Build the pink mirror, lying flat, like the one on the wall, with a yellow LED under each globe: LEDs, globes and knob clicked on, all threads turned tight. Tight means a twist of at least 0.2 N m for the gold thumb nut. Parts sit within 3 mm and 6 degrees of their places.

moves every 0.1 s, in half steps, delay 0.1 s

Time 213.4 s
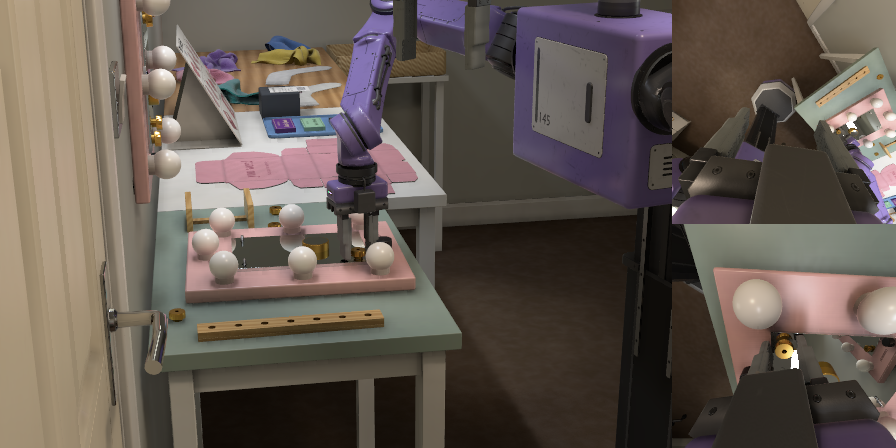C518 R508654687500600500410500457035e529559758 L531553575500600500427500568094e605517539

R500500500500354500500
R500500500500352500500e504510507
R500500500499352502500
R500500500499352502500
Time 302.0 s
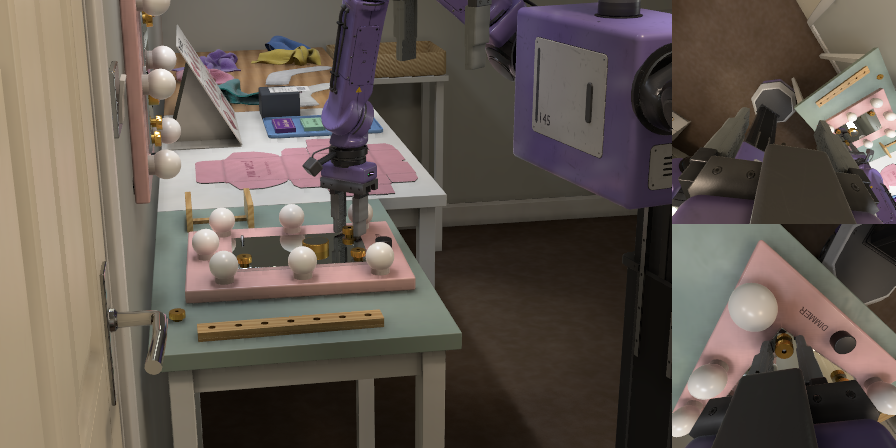C518 R504654718500600500589500455035e524520700 L531553575500600500427500568094e605517539

R500498500500348500500
R500498500500346500500
R500500500500346500500
R500500500500360500500
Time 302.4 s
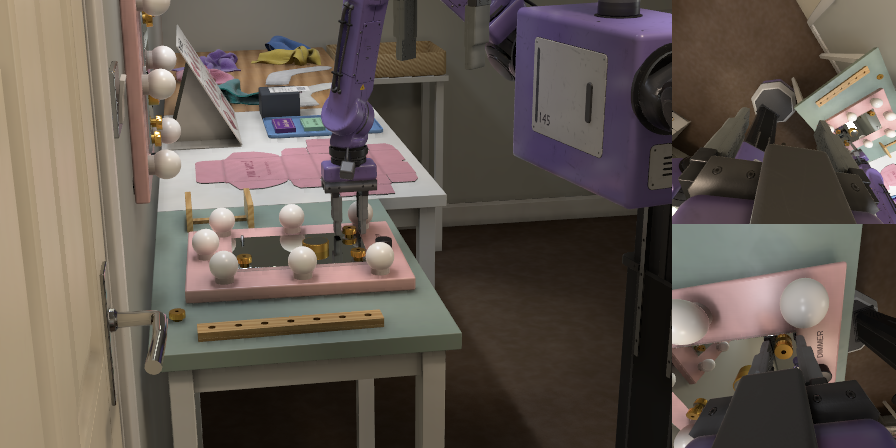C518 R505654718500600500597500525035e525519705 L531553575500600500427500568094e605517539

R500500500500432500500
R500500500500514500466
R500500500500582500500
R502500501500608500500
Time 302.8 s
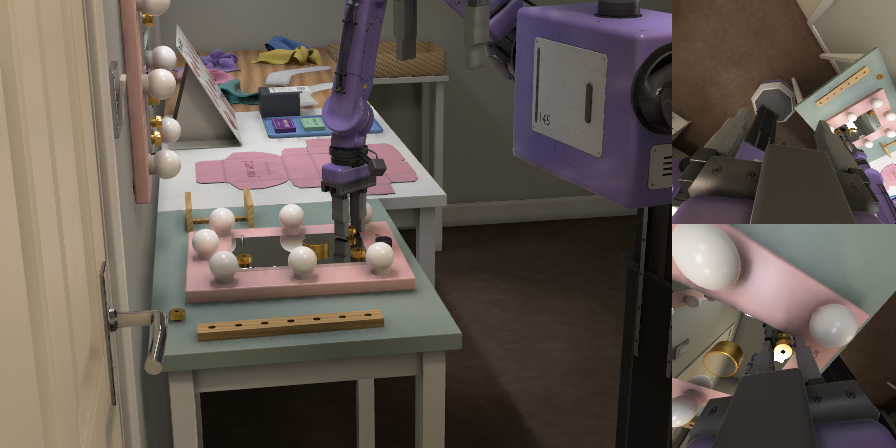C518 R504654718500600500577500564025e526519708 L531553575500600500427500568094e605517539

R502500501500590500500
hold
hold
hold
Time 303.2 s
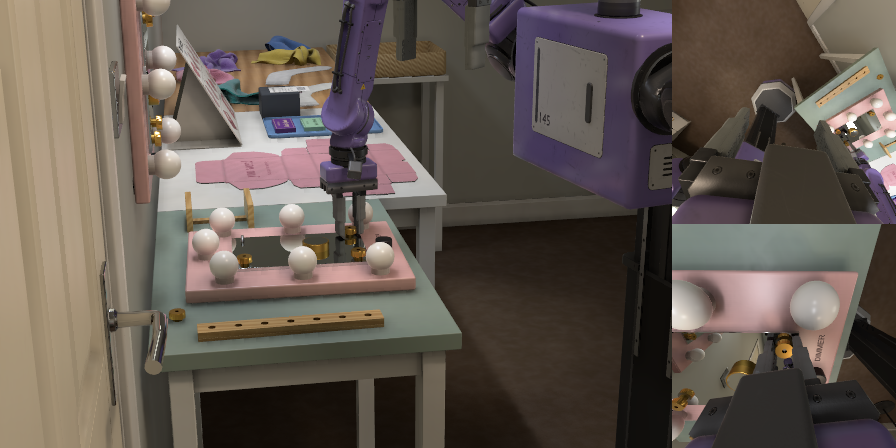C518 R504654718500600500596500527025e525519706 L531553575500600500427500568094e605517539

hold
hold
R502500501500518500500
R502500501500532500500
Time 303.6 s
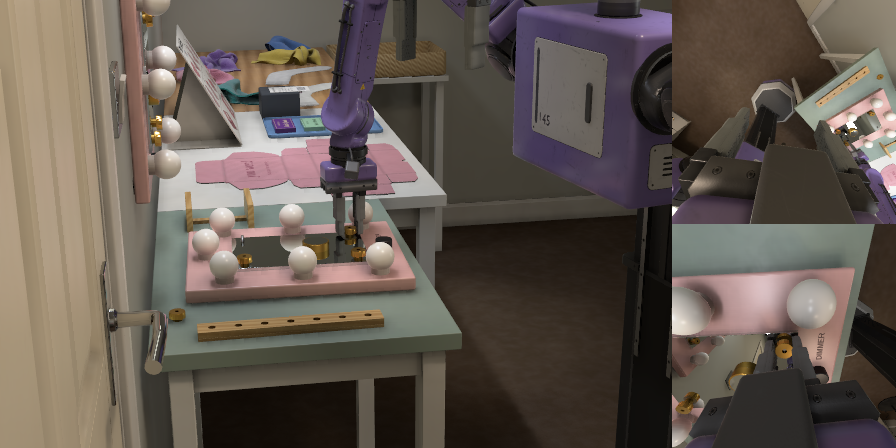C518 R504654718500600500597500523024e525519705 L531553575500600500427500568094e605517539

R501500502500532500500
hold
hold
hold
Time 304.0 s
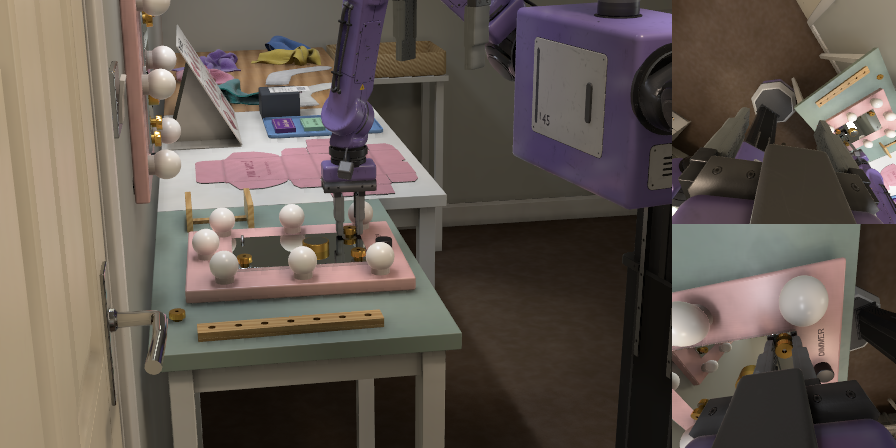C518 R504654718500600500599500511025e525519705 L531553575500600500427500568094e605517539

hold
R502500501500504500514
hold
R500500500
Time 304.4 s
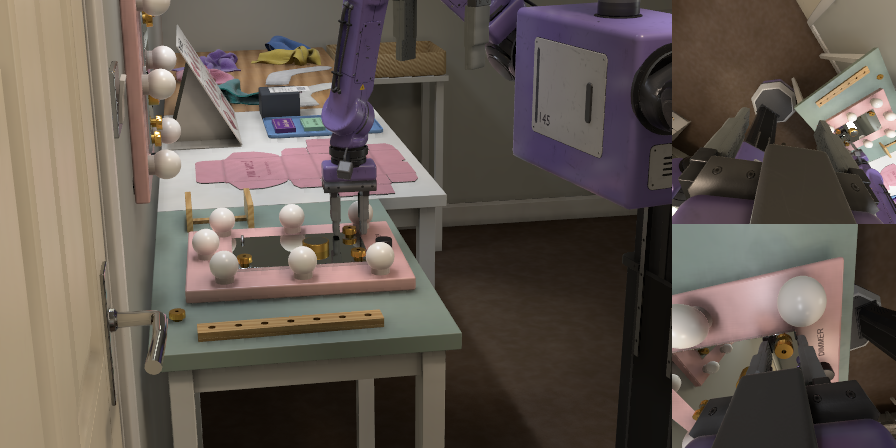C518 R505654718500600500600500509039e525519705 L531553575500600500427500568094e605517539

hold
R498496499
R498480499
R497460497
R487430486
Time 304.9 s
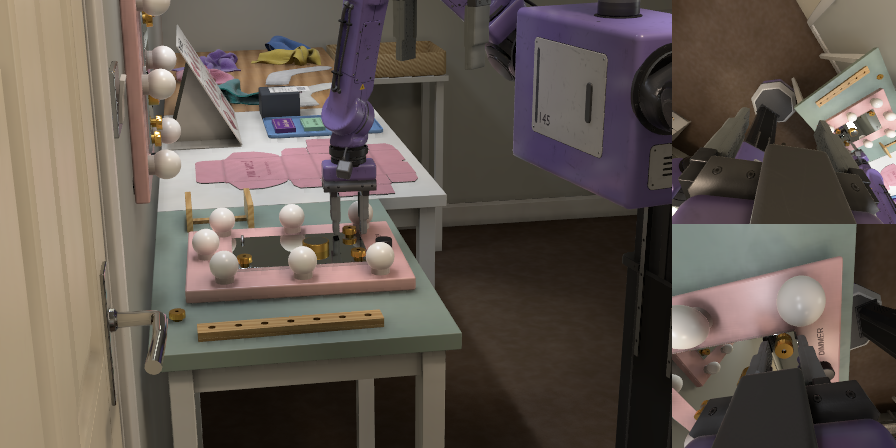C518 R504653718500600500600500509039e527517703 L531553575500600500427500568094e605517539

R476410473500498500504
R465418462502488501500
R459440454505478503500
R453466450507466506500
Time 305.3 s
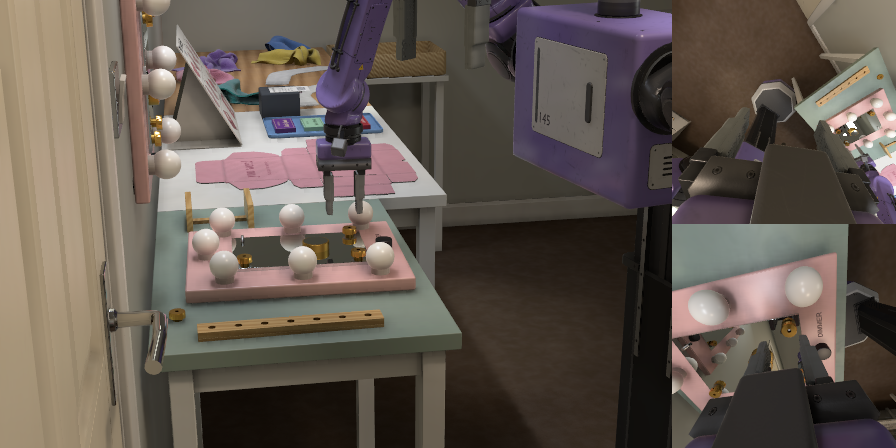C518 R501641714499600500599501511043e535511692 L531553575500600500427500568094e605516539

R447482444507456506500
R435492435506452508500
R427496424508450508500
R420498414508450510500
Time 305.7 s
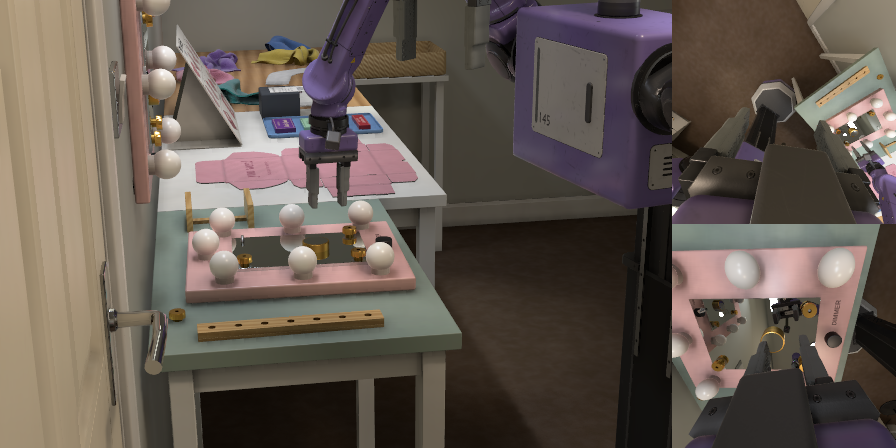C518 R493637707496600503595503530043e537512687 L531553575500600500427500568094e605517539

R416500411508450508500
R417500409506450508500
R416500411506450508500
R416500411506450510500
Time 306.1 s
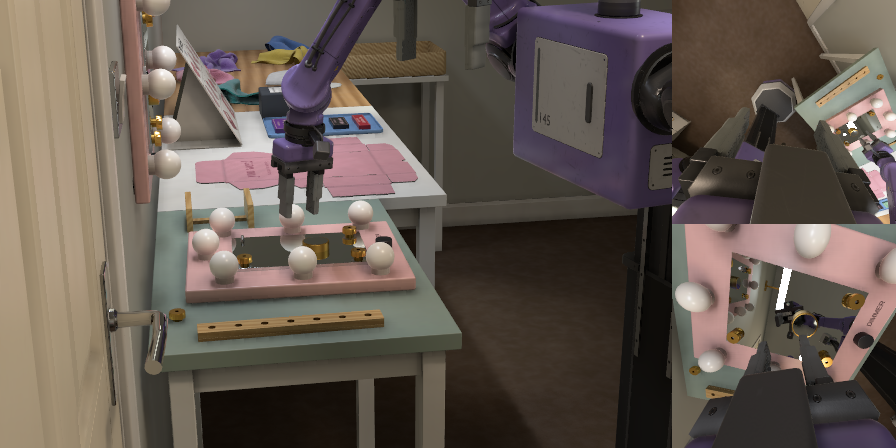C518 R479637691490599506581505558043e535517677 L531553575500600500427500568094e605517539

R417500409508450510500
R417500409508450510500
R417498409508450510500e476536481
R415498409508450510500
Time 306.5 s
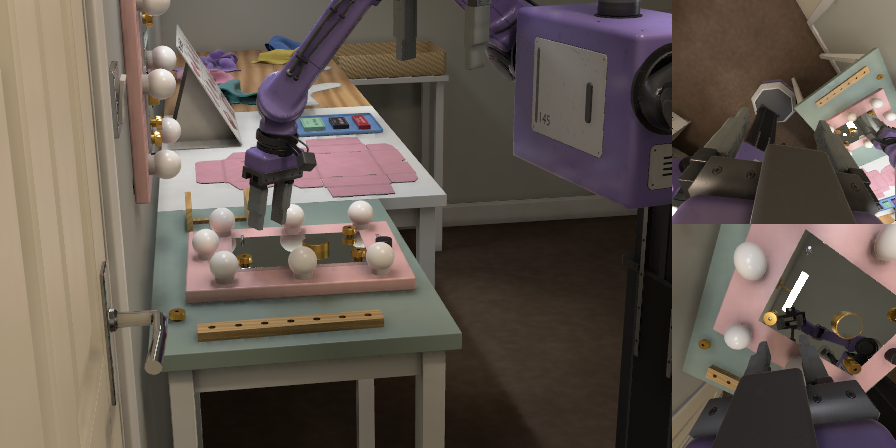C518 R466637677483598506562506578043e532523672 L531553575500600500427500568094e605517539

R417498409508450510500
R416500411508450510500
R417500409508450510500
R420500412508450508500
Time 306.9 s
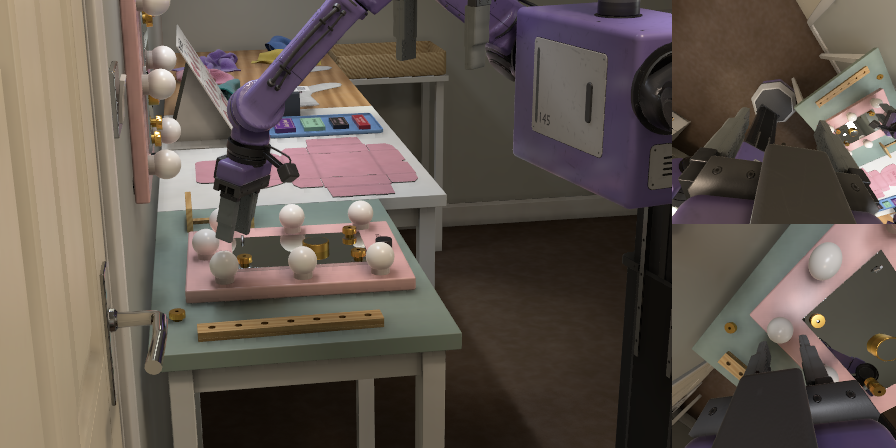C518 R454637665477597505542505591043e529528670 L531553575500600500427500568094e605516539

R425500418506450508500
R438502431506450510500
R447506444506452510500
R450522447504464507500
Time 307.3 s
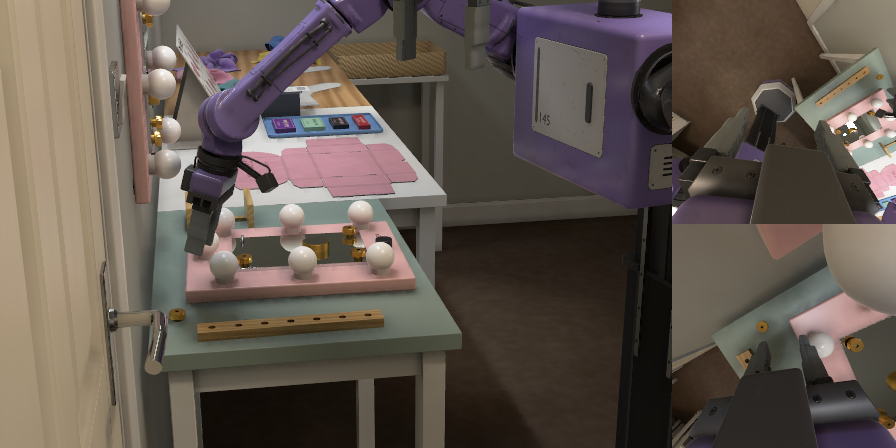C518 R441637650472596502512502599043e523538668 L531553575500600500427500568094e605516539

R449540445503476505500
R459554454
R473556470
R487540486
